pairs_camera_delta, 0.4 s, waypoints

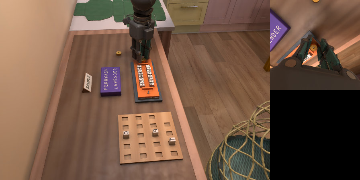R 24 -144 854, -1 72 70, 80 -41 44, 28. Camera 555, 1 -71 -70

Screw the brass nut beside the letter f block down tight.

position x=-6 y=+7 z=-6 rotation rx=+0.4 ry=-34.1 rz=-33.4
